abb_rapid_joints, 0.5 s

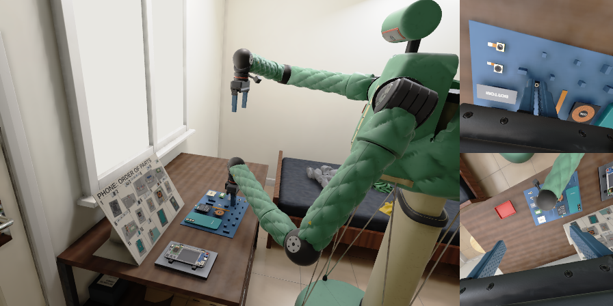R joints 93 22 -82 106 -86 98 -95, 681 81 504, 0 0 -100, 0 100 0, 110. L joints 20 25 -40 104 32 -103 48, 657 129 23, 0 0 -100, -10 100 0, 8. Torso joints 826. Camera 262 1160 720, 36 -86 -36, -91 -41 6
T_ROB_R: MoveAbsJ [92.6,21.7,-81.8,105.8,-85.5,98.1,-95.4], vmax, fine, tool0;
T_ROB_R: g_MoveTo 110.0;
T_ROB_L: MoveAbsJ [20.4,24.8,-39.6,104.0,31.9,-102.6,48.4], vmax, fine, tool0;
T_ROB_L: g_MoveTo 7.9;
Set_torso [826.4];

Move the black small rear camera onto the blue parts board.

T_ROB_L: MoveAbsJ [20.3,24.9,-39.6,103.7,31.9,-102.2,48.3], vmax, fine, tool0;
T_ROB_L: g_MoveTo 22.9;
